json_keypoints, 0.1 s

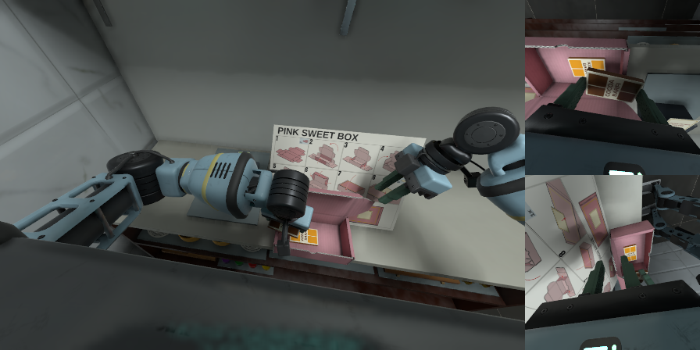R 436 -249 1038, 0 34 -94, -100 1 0, 30. L 367 -16 942, 23 -5 -97, 23 97 0, 88. Base. Head 9 49. Camera 119 12 1419, 65 10 -75, 15 -99 0
{"right": {"points": [435.4, -289.7, 1151.1, 460.9, -249.7, 1038.1, 410.6, -248.9, 1038.2]}, "left": {"points": [338.9, -9.8, 1058.7, 379.1, 36.6, 942.4, 354.9, -68.3, 942.0]}, "base": [0.0, 0.0, 0.000], "head": [0.151, 0.850]}

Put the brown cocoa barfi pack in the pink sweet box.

{"right": {"points": [435.3, -289.5, 1151.6, 460.9, -249.6, 1038.5, 410.6, -248.7, 1038.6]}, "left": {"points": [340.3, -69.9, 1051.8, 370.9, -19.0, 935.1, 367.6, -123.9, 935.7]}, "base": [-0.1, 0.0, 0.000]}
